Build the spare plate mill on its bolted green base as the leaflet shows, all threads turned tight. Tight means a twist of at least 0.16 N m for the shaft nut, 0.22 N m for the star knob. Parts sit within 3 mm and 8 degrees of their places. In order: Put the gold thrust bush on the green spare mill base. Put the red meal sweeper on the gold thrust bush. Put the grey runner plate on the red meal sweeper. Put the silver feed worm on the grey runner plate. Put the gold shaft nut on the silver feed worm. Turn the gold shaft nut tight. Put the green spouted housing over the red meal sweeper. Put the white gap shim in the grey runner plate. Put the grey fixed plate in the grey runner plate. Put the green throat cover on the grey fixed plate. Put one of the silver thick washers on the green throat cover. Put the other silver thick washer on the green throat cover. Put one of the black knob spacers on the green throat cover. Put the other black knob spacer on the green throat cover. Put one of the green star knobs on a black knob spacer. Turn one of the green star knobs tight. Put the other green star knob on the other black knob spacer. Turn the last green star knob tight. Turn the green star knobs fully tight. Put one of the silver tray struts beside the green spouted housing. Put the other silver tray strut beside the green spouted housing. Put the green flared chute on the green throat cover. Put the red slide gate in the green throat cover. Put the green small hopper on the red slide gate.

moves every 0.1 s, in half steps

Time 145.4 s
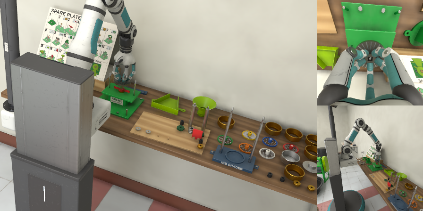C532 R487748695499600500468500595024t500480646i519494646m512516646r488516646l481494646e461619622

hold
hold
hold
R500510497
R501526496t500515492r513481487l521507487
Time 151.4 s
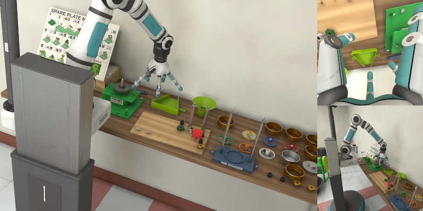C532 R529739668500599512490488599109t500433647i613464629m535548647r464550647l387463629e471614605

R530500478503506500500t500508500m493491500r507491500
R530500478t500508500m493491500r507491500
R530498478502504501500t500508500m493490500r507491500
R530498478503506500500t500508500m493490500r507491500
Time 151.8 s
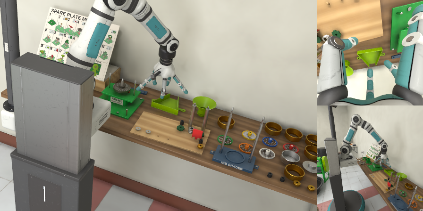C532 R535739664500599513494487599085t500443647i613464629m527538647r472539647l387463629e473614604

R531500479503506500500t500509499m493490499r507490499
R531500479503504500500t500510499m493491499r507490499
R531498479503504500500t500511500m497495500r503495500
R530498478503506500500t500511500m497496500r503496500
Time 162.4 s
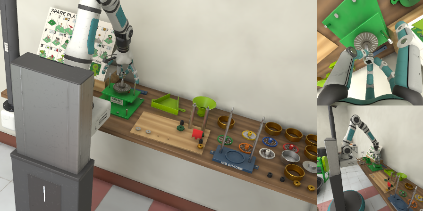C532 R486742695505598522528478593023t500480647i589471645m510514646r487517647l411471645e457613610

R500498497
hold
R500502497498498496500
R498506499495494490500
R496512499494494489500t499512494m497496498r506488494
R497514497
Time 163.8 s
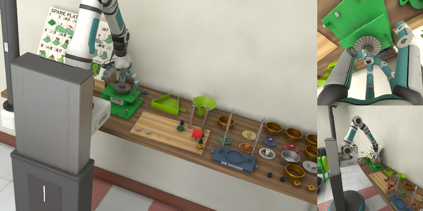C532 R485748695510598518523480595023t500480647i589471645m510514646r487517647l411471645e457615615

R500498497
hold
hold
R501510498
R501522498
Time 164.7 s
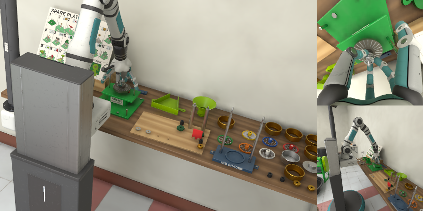C532 R485753695510598518523480595024t500480647i589471645m510514647r487518648l411471645e458616619

Rm500501500
Rt500499500m501501500r500500499
Rr500501500
Rt500497500m502503500r499502500
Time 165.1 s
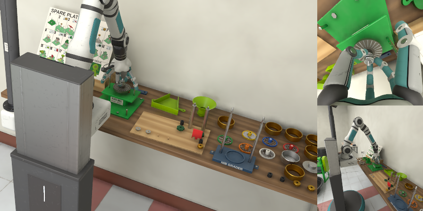C532 R485753695510598518523480595027t500478647i589471645m511515647r486519648l411471645e458616619

Rt500494499i508498496m504506500r497504499l492498496
Rt500495499i515495491r498503499l485495491
Rt500498499i516495490r499501499l484495490
Ri514495490l485495490
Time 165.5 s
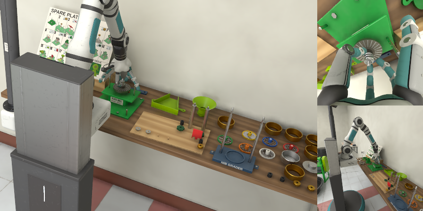C532 R485753695510598518523480595037t500473646i601467638m515521647r484522647l398467638e458616619

Rt500501500i510497493
Ri507498494l493498495
hold
Ri502499498l498499498
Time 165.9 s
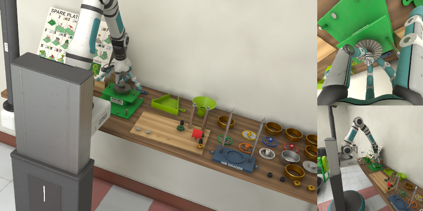C532 R485753695510598518523480595037t500474646i610464632m515521647r484522647l388464630e458616619

R503496497i502499498
R504478495
R511458491i502500498
R526448475
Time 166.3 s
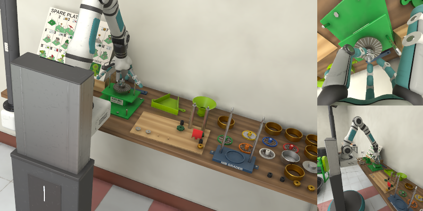C532 R486749694510598518523480595037t500474646i612464630m515521647r484522647l389464631e458615615

R546452458499500502500i501500499
R561466447496500502500
R569478444496498502500
R572484441496498502500
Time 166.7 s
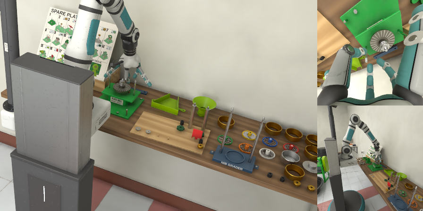C532 R498742684508598516523482596037t500474646i612464629m515521647r484522647l389464631e459612606

R569486441496498502500
R555492452
R537494466497500500500
R518496482
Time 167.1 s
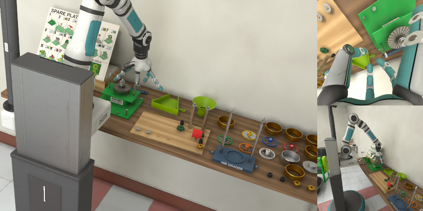C532 R509740674507599514522484596037t500474646i612464629m515521647r484522647l389464630e461611602

hold
hold
hold
hold
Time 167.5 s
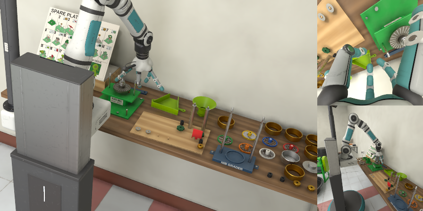C532 R510740674507599514522485596037t500474646i612464629m515521647r484522647l389464630e461611602

hold
Rt500491504i497501503m506508503r495507503l502501502
Rt500470506i488504509m518524505r483523505l511504508
Rt500454504i479507515m530541503r471540503l520507514
Rt500449497i477507514m531543497r469543497l522507513
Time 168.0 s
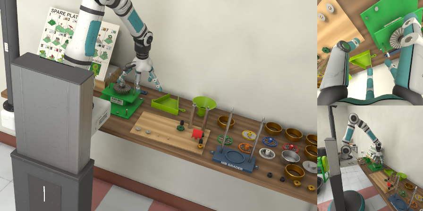C532 R510740674507599514522485596108t500438653i599468640m536550653r464549653l402468641e461611602

Rt500464494i483505509m522531494r478531494l516505508
Rl509503504
hold
Rt500498499
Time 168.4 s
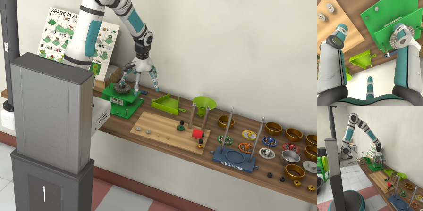C532 R510740674507599514522485596158t500411647i586472646m552572647r448572647l414472646e461611602

hold
R505498494t500508500i497501500m499498500r502498500l503501500
R520498483t500511500i493502500m496495500r504495500l506502500
R532500472497500500500t500512500i491503500m495492500r506492500l509503500
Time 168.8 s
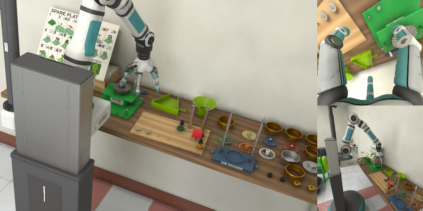C532 R513740672507599514522485596150t500419647i581474647m550569647r451568647l419474647e461611602

R536500467t500509500i490503500m494491500r506491500l510503500
R538498464t500506500i490503500m494491500r506491500l510503500
R538498464499498502500t500504500i490503500m494491500r506491500l510503500
R540498466t500504500i490504500m493491500r506491500l510503500
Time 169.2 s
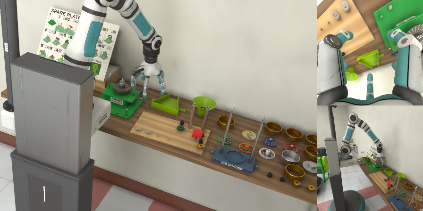C532 R521740664506599512521487597127t500428647i569478647m542558647r458557647l431478647e463611601

R540498466497500500500t500504500i489504500m493491500r507491500l511504500
R540498466497500500500t500506500i489504500m493491500r507491500l511504500
R540498466t500507500i489503500m493491500r507491500l511504500
R540500466497498500500t500508500i489503500m493491500r507490500l511503500
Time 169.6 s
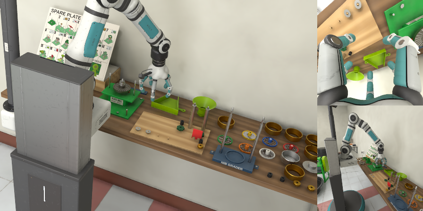C532 R529740657505599511521488597105t500435647i556482647m534547647r466547647l444482647e466612600

R538500464t500508500i489504500m493491500r507490500l511503500
R538498464497500500500t500509500i489504500m493490500r507490500l511504500
R540498466497500500500t500509500i489504500m493490500r507490500l511504500
R540498466t500509500i488504500m493490500r507490500l512504500
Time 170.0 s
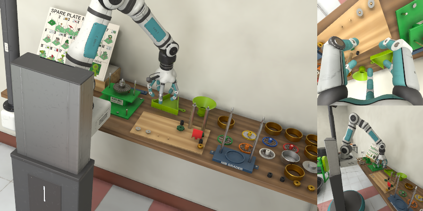C532 R538740650505599509521490597079t500446647i543486647m526536647r474535647l457486647e470612599

R538500464497500500500t500510500i488504500m493490500r507490500l512504500
R538498464t500510500i488504500m493490500r507491500l512504500
R540498466497498500500t500511500i489503500m493490500r506491500l511504500
R540498466t500511500i495502500m496495500r503495500l506502500
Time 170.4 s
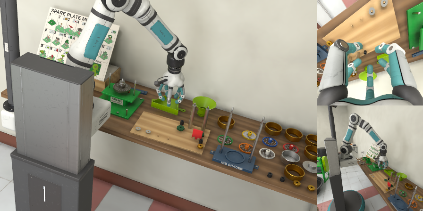C532 R546739643504600508520492598053t500458647i530490647m518525647r482525647l470491647e474613598

R537500466497500500500t500511500i495501500m497496500r503496500l505501500
R537500466497500500500t500511500
R540498466t500502499i496501499m497496499r503497499l505501499
R540498466499500502500t500505497i491503496m495493496r505493496l509503496
